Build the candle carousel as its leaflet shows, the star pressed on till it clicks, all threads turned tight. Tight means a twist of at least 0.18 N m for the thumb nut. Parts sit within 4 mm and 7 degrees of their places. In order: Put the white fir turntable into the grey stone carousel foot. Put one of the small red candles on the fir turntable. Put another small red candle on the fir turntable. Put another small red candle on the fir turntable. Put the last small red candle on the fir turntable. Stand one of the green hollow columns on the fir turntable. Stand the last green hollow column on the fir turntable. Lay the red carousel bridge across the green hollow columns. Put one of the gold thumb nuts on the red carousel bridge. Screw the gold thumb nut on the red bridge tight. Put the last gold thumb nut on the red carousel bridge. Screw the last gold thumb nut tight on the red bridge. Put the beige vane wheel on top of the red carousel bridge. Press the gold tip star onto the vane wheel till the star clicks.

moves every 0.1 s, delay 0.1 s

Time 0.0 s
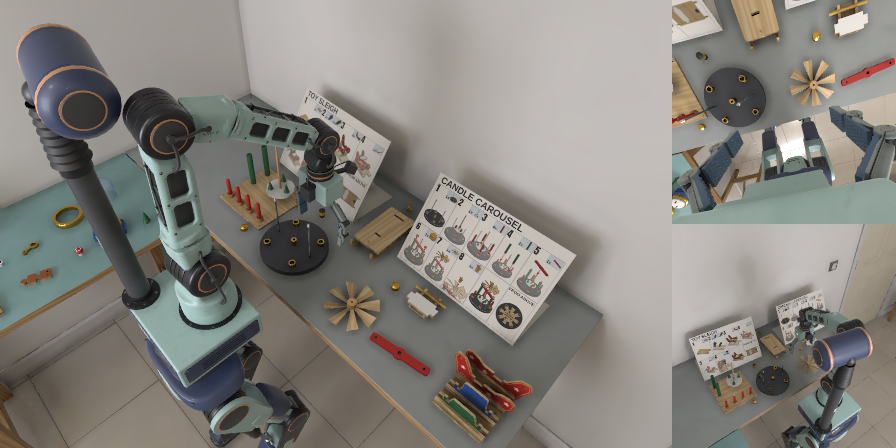C547 R492721459500600500569500428138e429611412

hold
B499502500
B497507500
B495515500
B493522500
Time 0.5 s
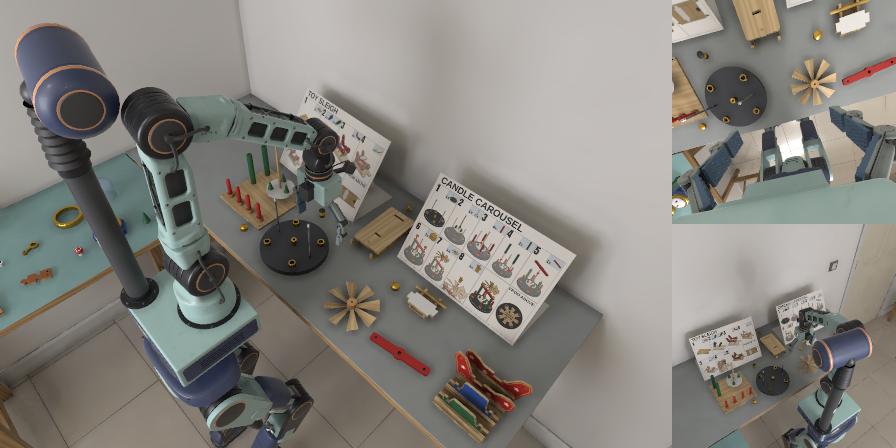C547 R490721460500600501569500428138e428611412

B491528499
B489530499
B488532500
B489532500
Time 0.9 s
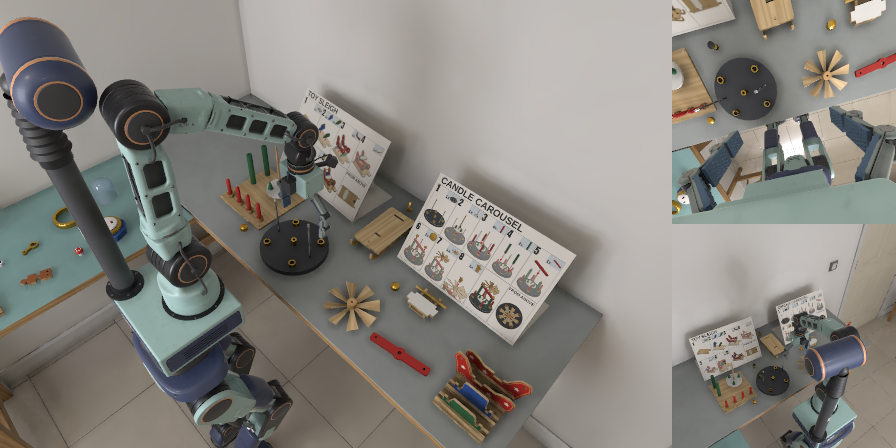C547 R479721466500600500569500428138e418611418

B489531499
B491526499
B493521500
B495515500
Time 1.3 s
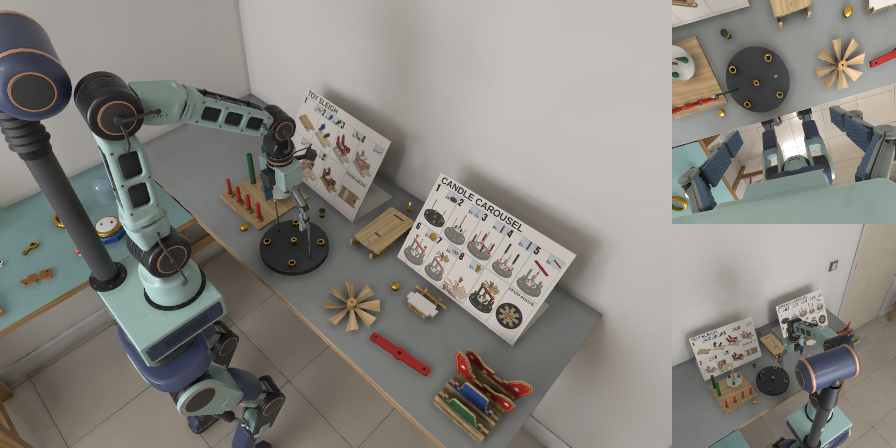C547 R467721472500600500569500428138e405611424

B497507500
hold
hold
hold
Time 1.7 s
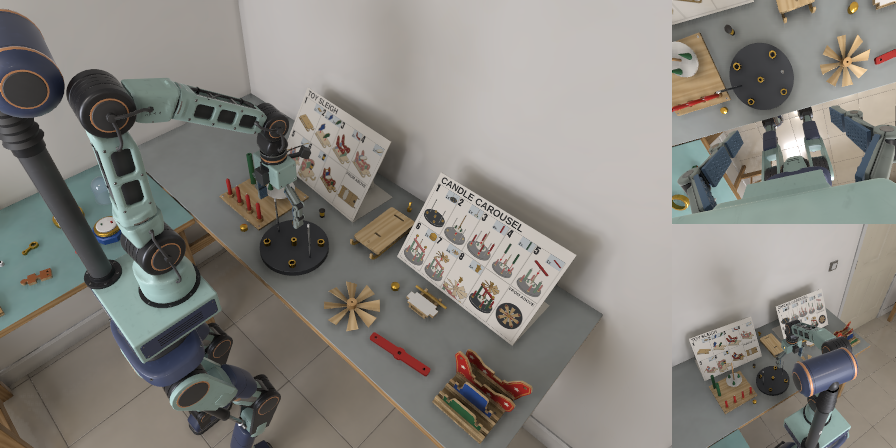C547 R464721473500600500569500428138e401611426

hold
hold
hold
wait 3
Re503500496
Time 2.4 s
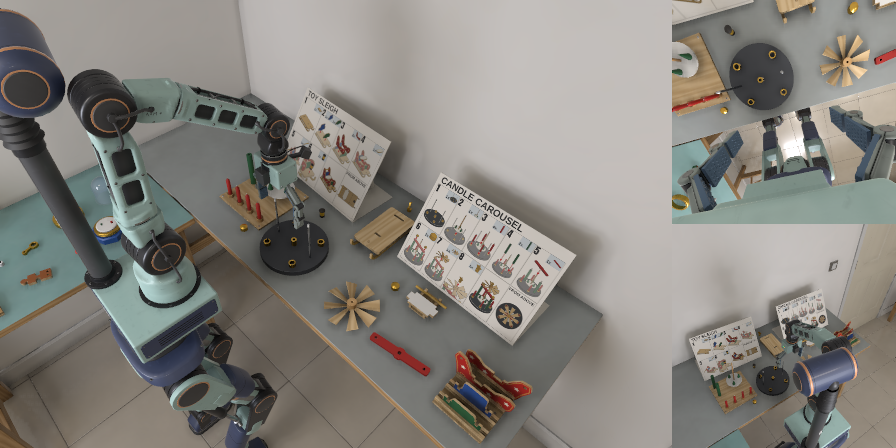C547 R464721473500600500569500428138e402611426

hold
hold
hold
Re503500496
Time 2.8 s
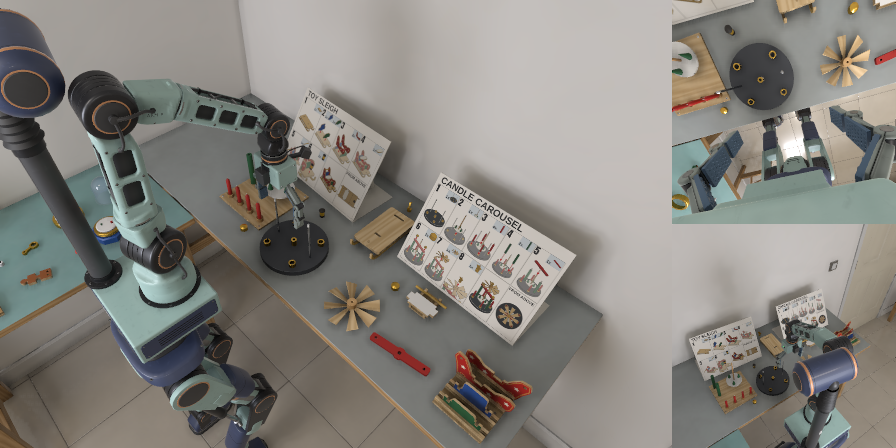C547 R464721473500600500569500428138e402611425

hold
R500495502500500500460
R500485506500500500460e501500493
R498477517500500500460
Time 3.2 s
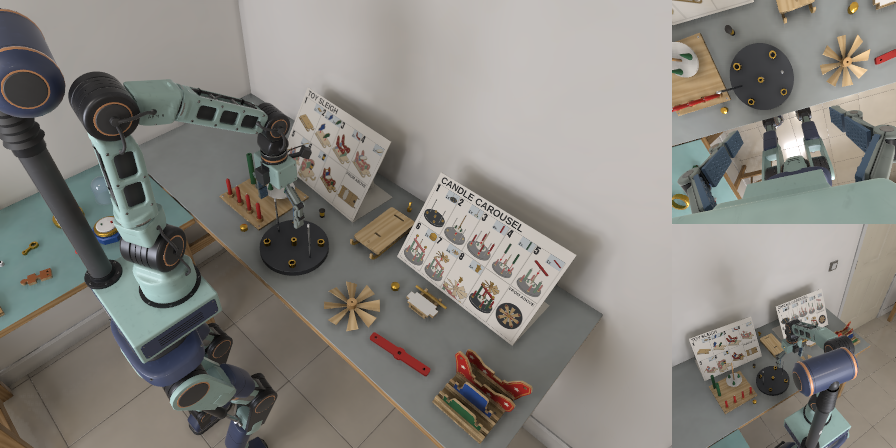C547 R464720473500600501569500427138e403611424

R497474533500500500460
R496477544499500500460
R495482550499499500460
R494487552500499500460
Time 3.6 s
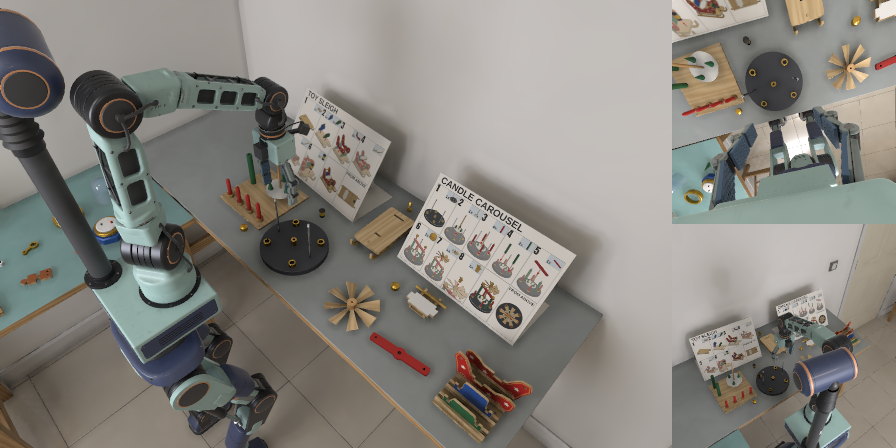C547 R463710486500600500569500428091e404611427

R494491552501500500460
R493494554501499500471
R493498554
R492501554
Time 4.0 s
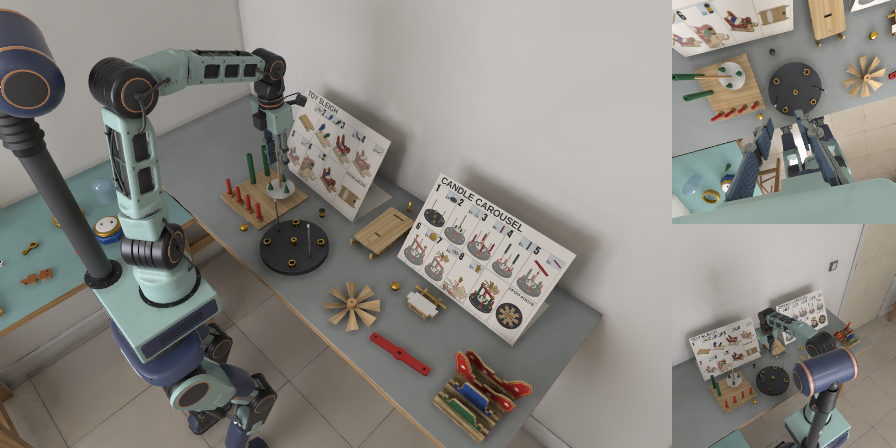C547 R460705509500600500570500428033e405613443

R492504553
R492508552
R492512552501499500500
R493515550
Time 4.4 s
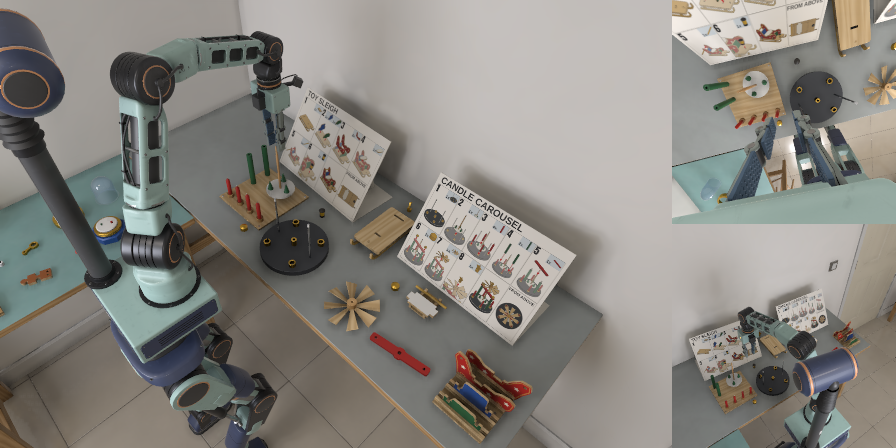C547 R456707533500600500570500429032e407619462

R494520547e501524539
R495524539
R497527526
R499525514
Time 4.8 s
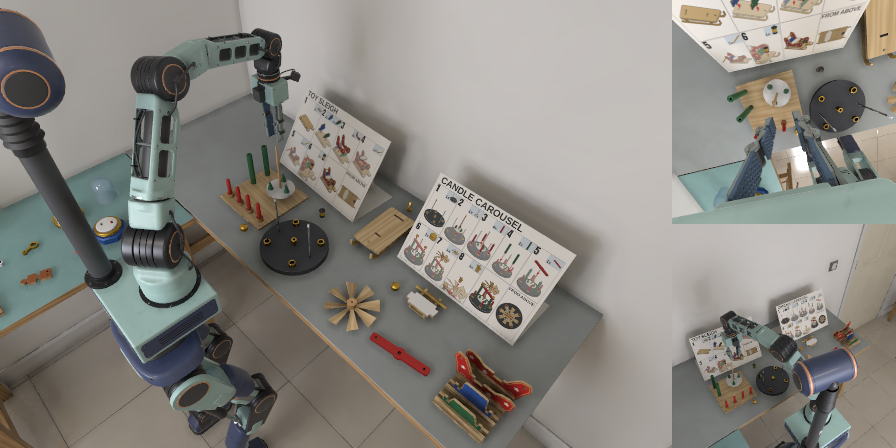C547 R452715553500600499571500429032e408630479

R500518505
R500510500
hold
R501500500
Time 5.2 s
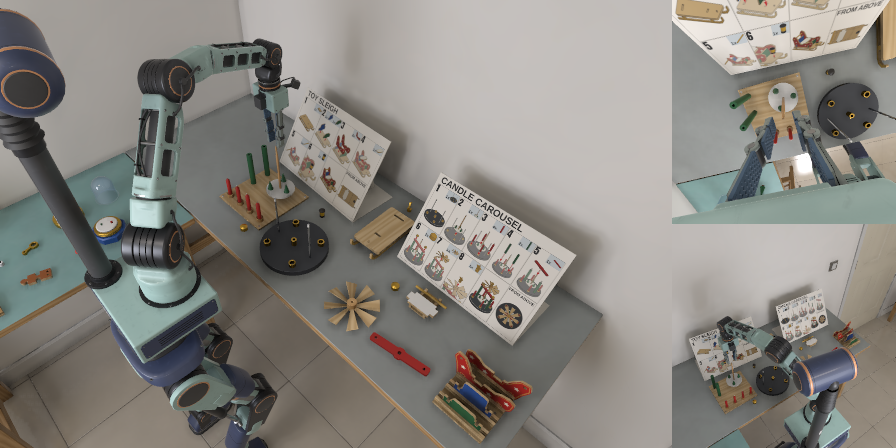C547 R452724556500600500571500429032e409633483

hold
hold
hold
R499512501
R499526501
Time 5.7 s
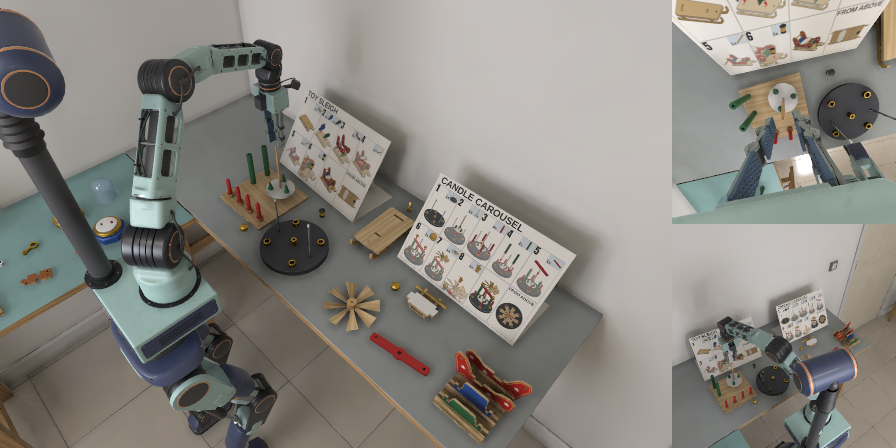C547 R452724556500600500571500429032e409633483

R499538501
R500544500500499501500
R500540500
R500533499500500500500
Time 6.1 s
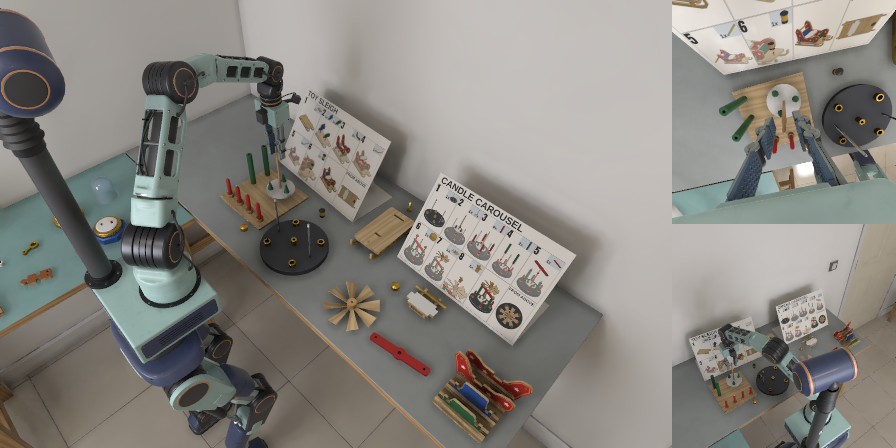C547 R452739557499600500571501430032e410637487

R499520500
R500510500
hold
R500501500
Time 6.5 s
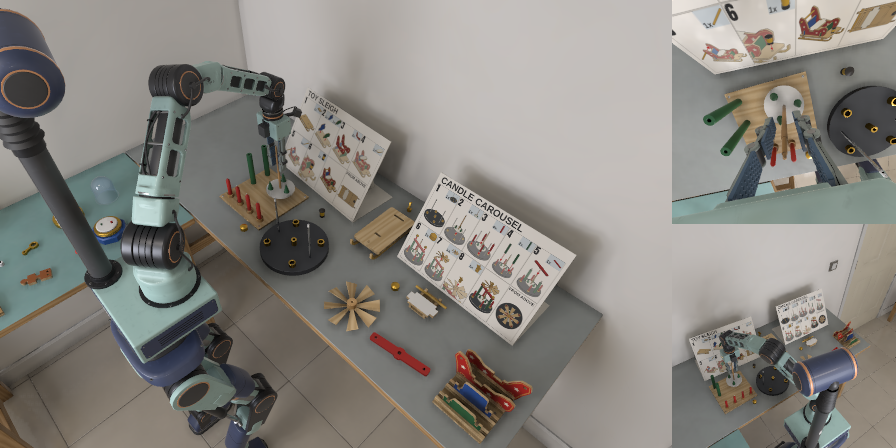C547 R452749557499600500571501430032e411640490

hold
R500500500500500500468
hold
hold
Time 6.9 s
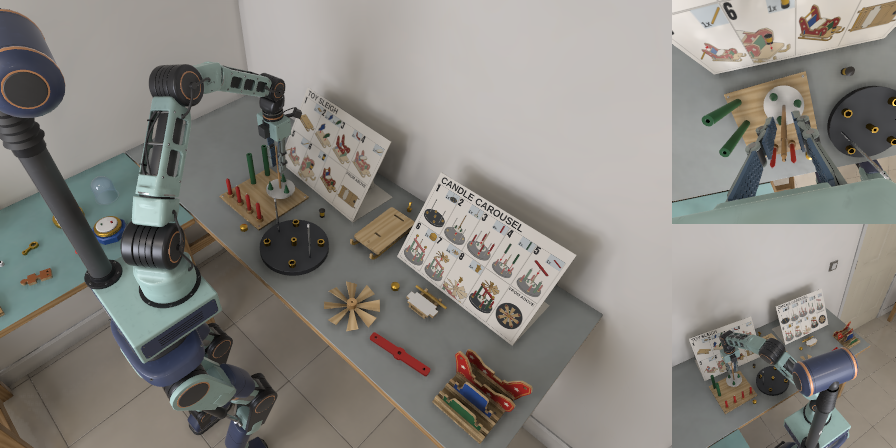C547 R452749557499600500571501430026e411640490

hold
hold
hold
hold
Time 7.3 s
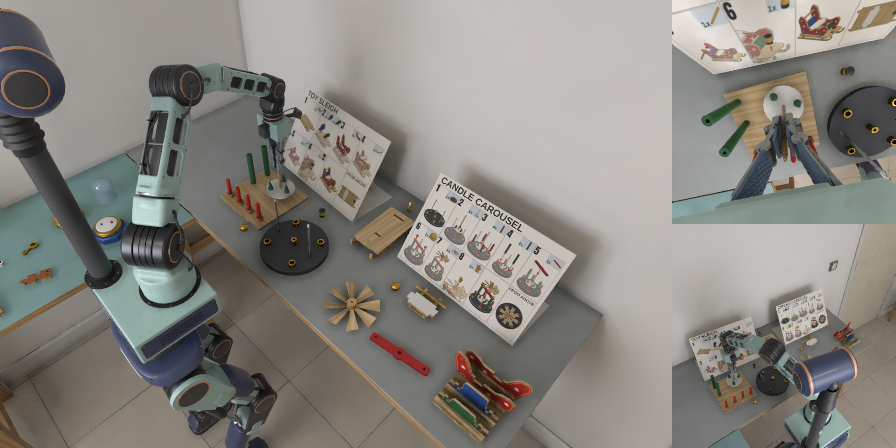C547 R452749557499600500571501430007e411640490

hold
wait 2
R500487500
R500472500
R501457497
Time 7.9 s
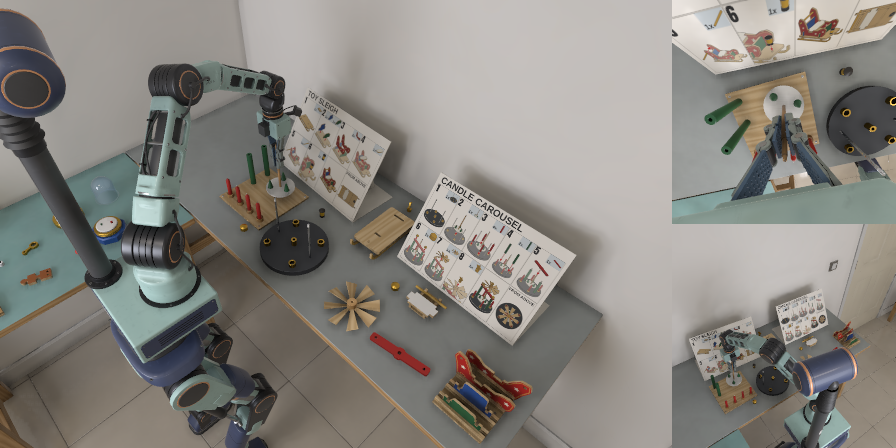C547 R452745557499600500571501430007e411639489

R503450493500499500500
R506449485500498500500
R510453476
R513456470499498500500e498481474
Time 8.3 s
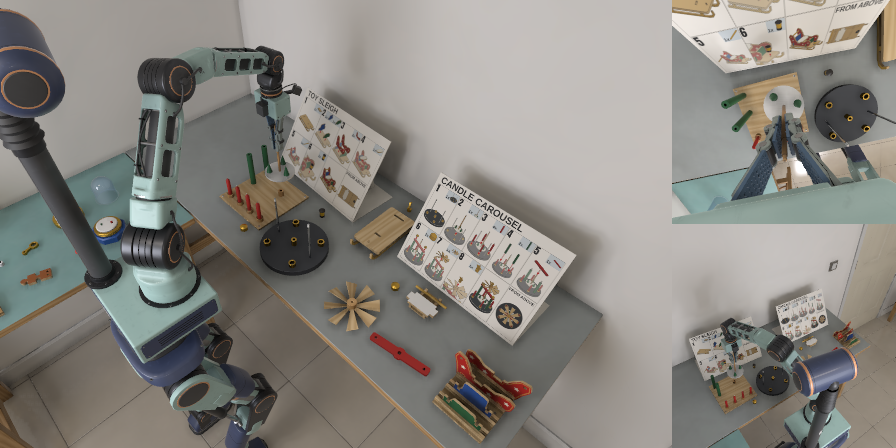C547 R454724552500600501572501431007e410631481

R515457466499498500500e498482473
R514460465500498500500
R514460464499498500500
R514460463499498500500
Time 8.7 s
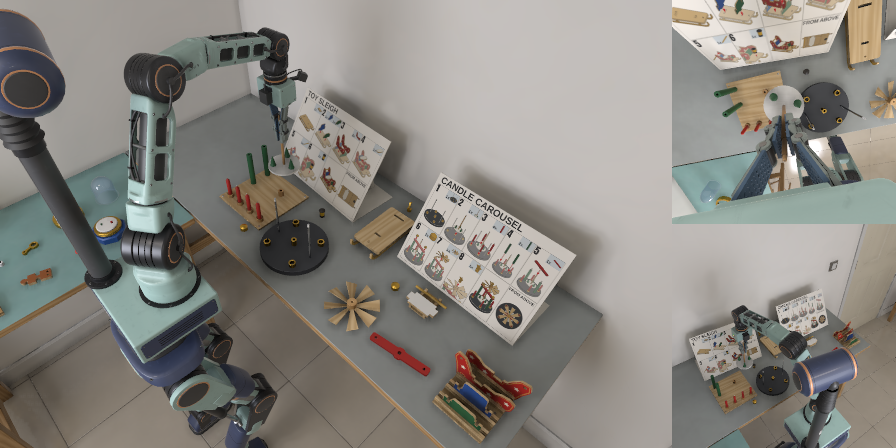C547 R460706537500600501574501433007e409623468

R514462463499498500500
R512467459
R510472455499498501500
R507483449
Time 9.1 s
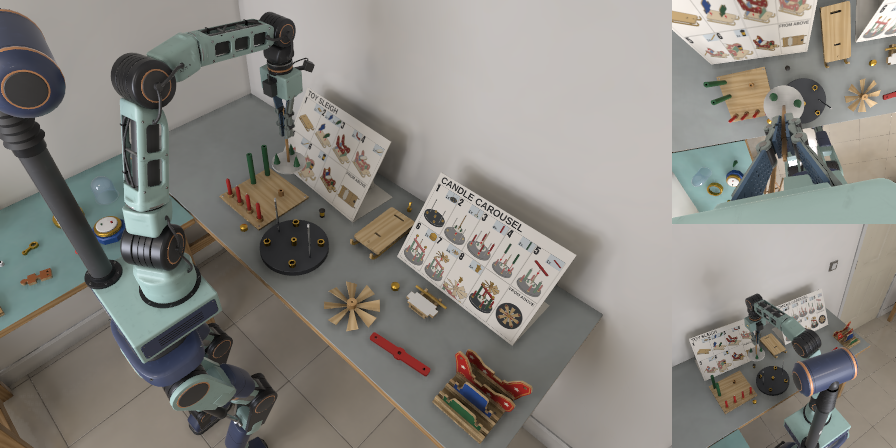C547 R466690520500600500576500435007e409617455

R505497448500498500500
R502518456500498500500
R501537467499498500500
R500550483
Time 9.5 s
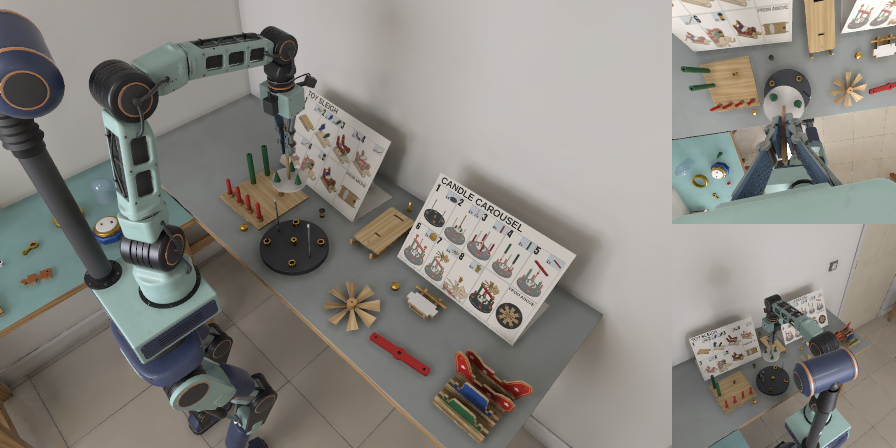C547 R468693499500600501578501437007e406612439

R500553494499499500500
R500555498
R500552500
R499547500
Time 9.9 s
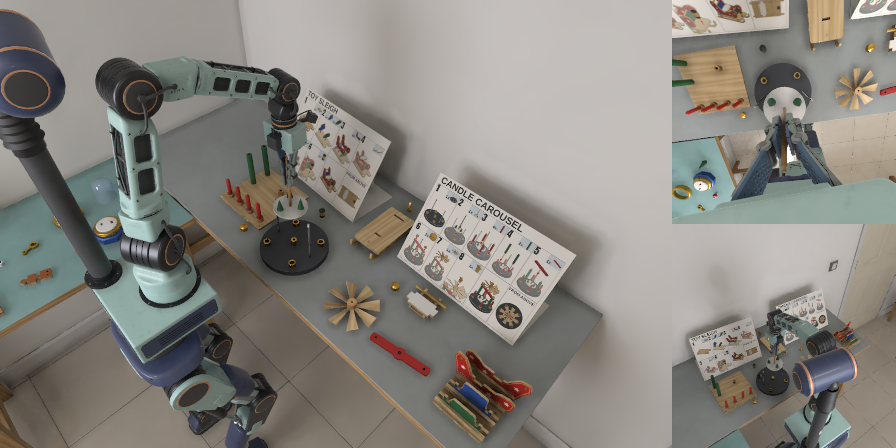C547 R468716496499600499579500438007e408613441

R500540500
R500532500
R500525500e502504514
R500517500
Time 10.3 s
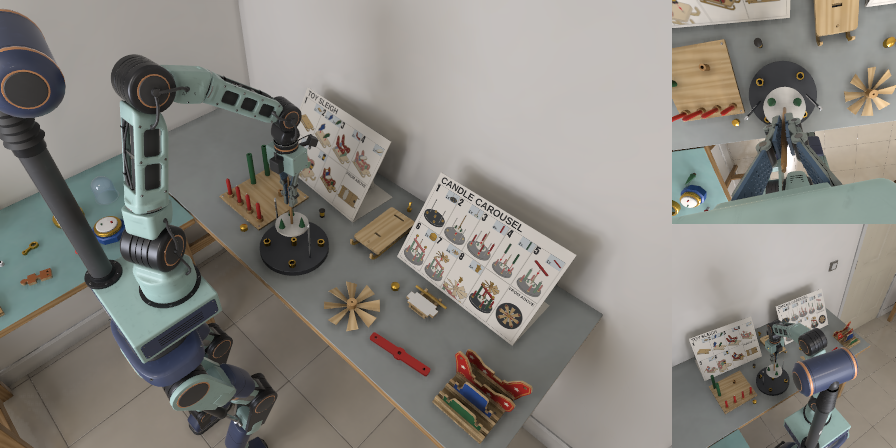C547 R468733496499600500579500438007e411615449

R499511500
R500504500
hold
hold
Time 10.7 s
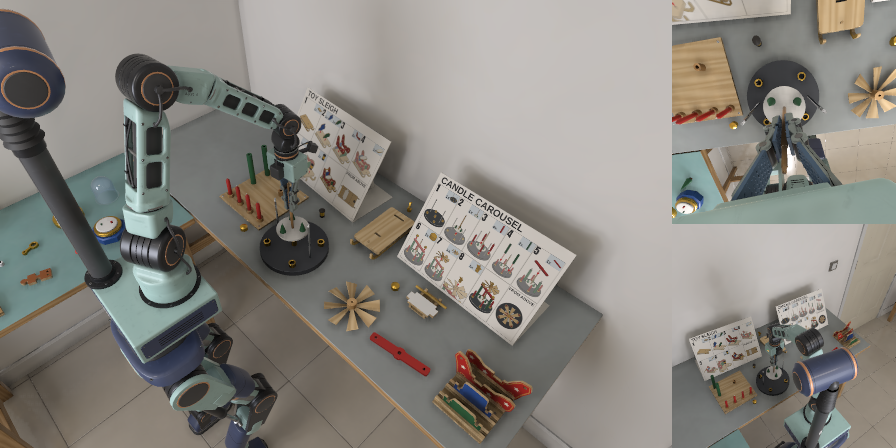C547 R468737496500600500579500438007e411616453

R500500500
R500502501
R500504502501500500500
R501505502
R500505501
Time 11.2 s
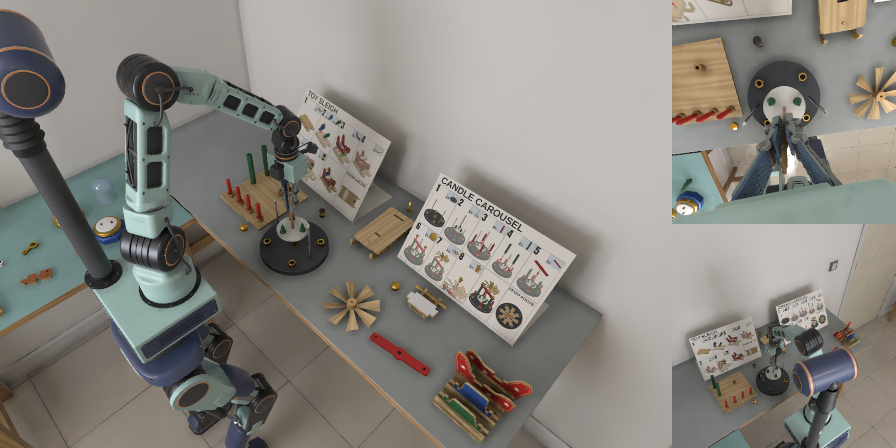C547 R468738497500600501579501438007e412617453

R499505500
R500505500
R500505500
R500505500
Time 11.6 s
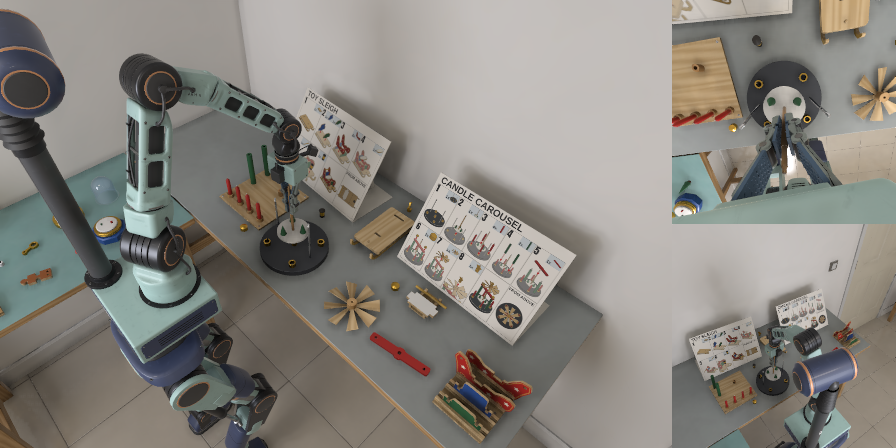C547 R468740497500600501579501438007e412617454

R500506500
R500506500
R500505500
R500505500
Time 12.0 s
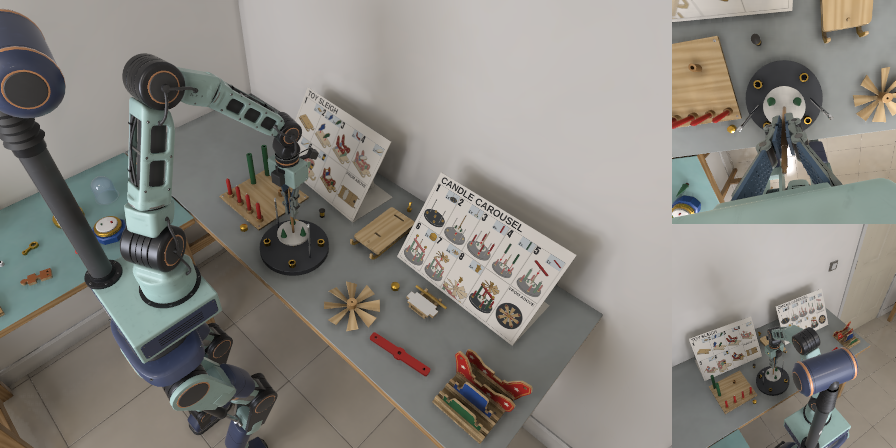C547 R468743497500600501579501438007e413618456

R500505500
R500505500
R500505500
R500505500
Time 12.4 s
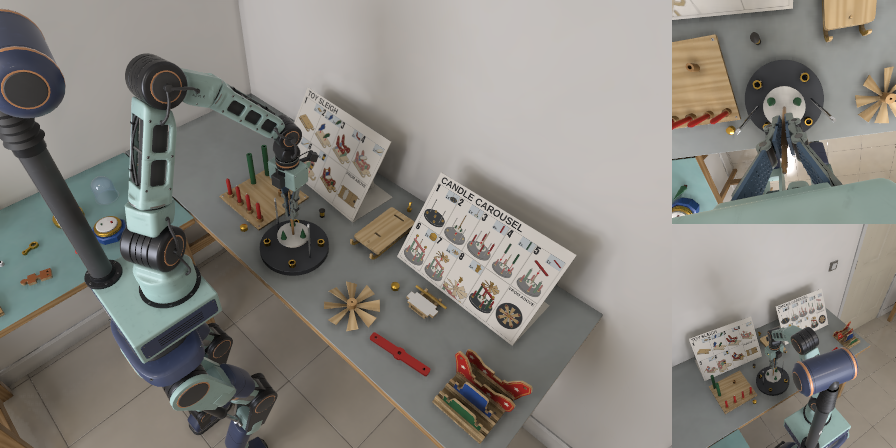C547 R468745497500600501579501438007e414618457

R500505500
R500505500
R500505500
R500505500
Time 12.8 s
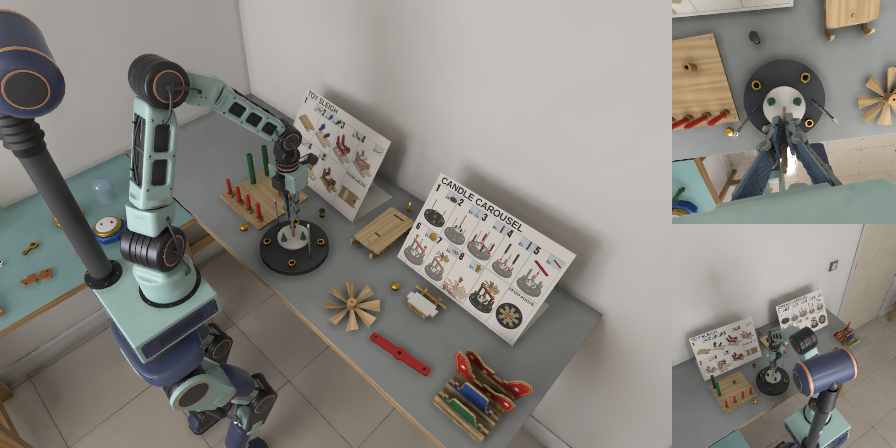C547 R468748497500600501579501438007e415619459

hold
R500501500
hold
hold
R500500500500500500521
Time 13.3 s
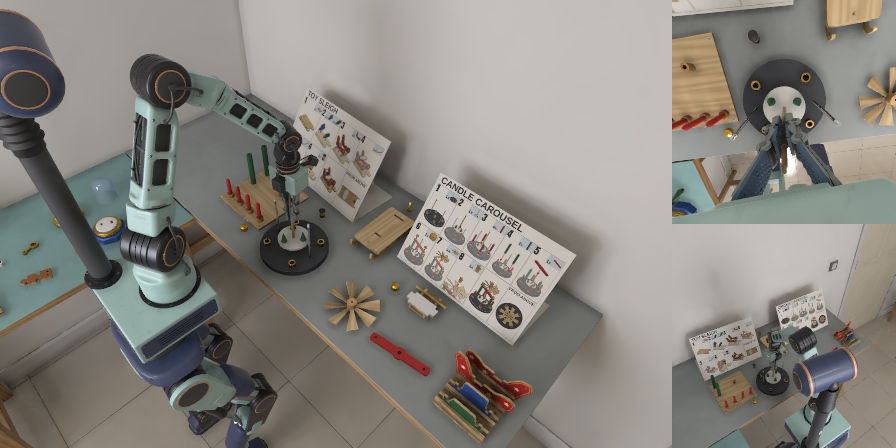C547 R468749497500600501579501438007e415620459

hold
hold
hold
hold
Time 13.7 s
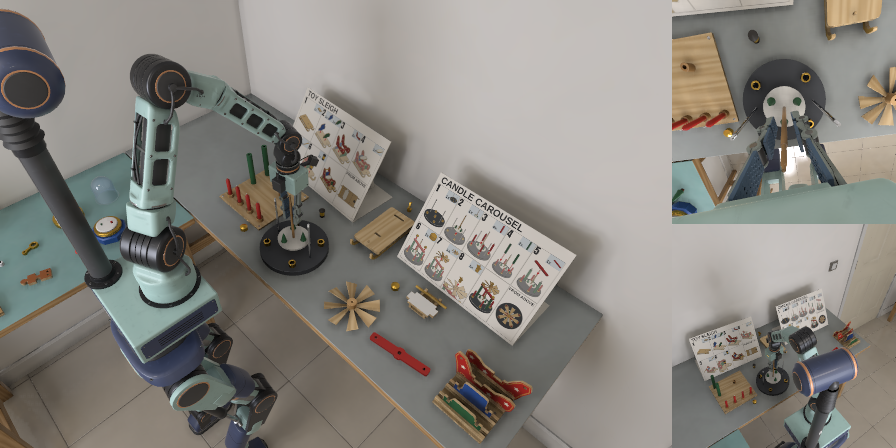C547 R468749497499600501579501438028e415620459

hold
R500494500500498500500
R500482500500495500500
R500468500500492500500
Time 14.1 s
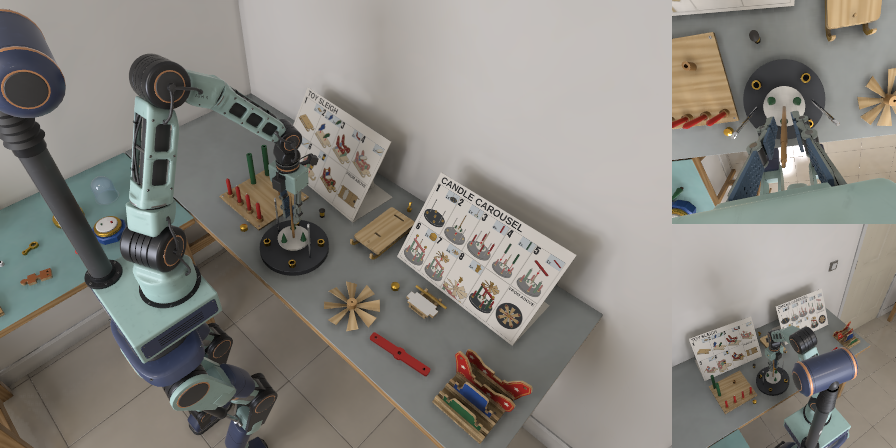C547 R468747497499600501580501440028e415619459

R500455500500488500500
R501448501500486500500
R501446502499486500500
R501448508499486500500
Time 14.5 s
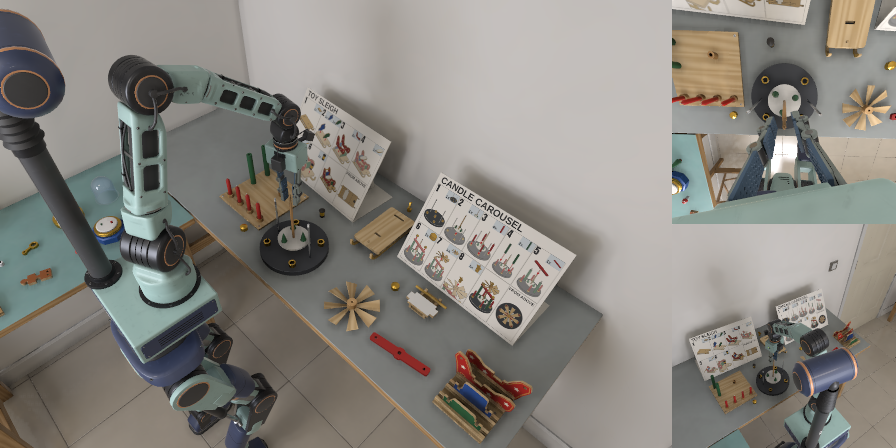C547 R468727497500600501589501455028e410615448

R502453520499486500500
R502468533499485500500
R502491546499485500500
R495513547500486500504
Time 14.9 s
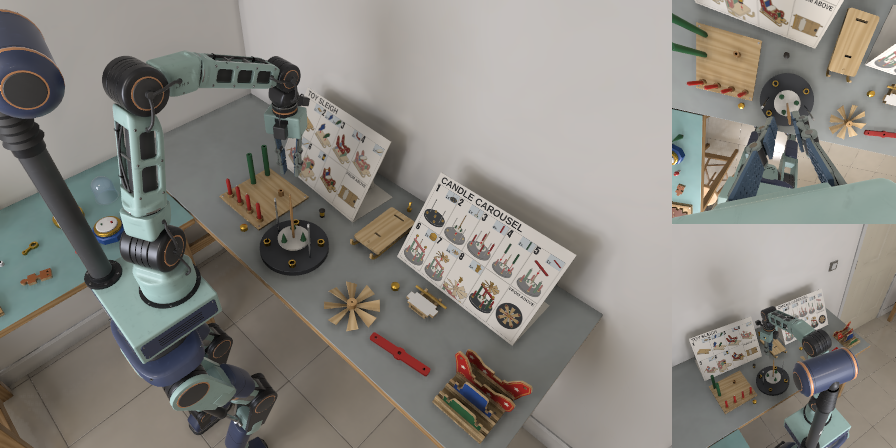C547 R469709507500600500597500476028e409614445

R483529538500486500500e501509529
R472536524500487500500
R465540513501490500500
R464541507501494500500
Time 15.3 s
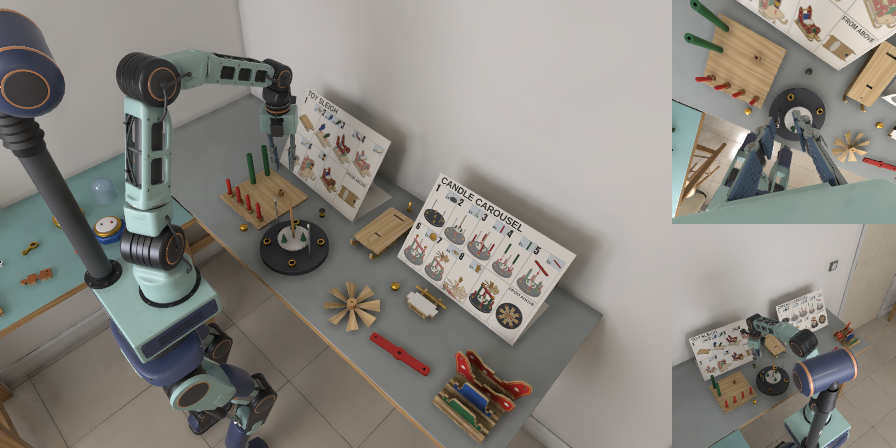C547 R460722522500600499600500496032e410618458

R464540506
R465540507
R466541507
R472540505
